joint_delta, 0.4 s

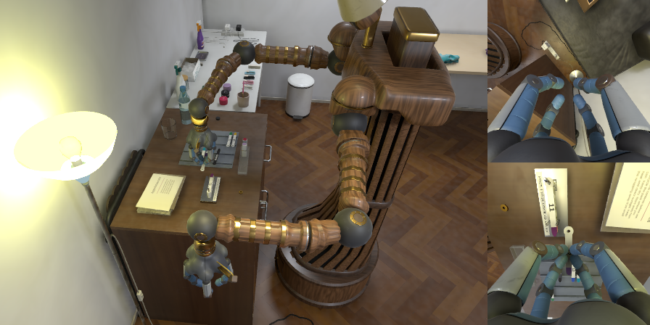R joints 5 93 -100 83 94 -80 119, 666 151 959, 0 1 -100, 74 -67 -1, 11, tips 0 -15 177, 16 1 178, 1 16 178, -15 -2 178. L joints 93 84 -82 87 83 -98 -87, 502 780 1017, 0 0 -100, -17 99 0, 33, tips 0 26 179, 26 0 179, 0 -26 178, -27 0 179. Torso joints 318. Base. Camera 311 1361 2062, 10 -74 -67, -99 -14 0

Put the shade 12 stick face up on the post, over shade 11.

R438493502482500503541489t500503498i493499497m499494497r507501497 L500499499501499501501501t500500500i500500500m500500500r500500500 T502 B500500500
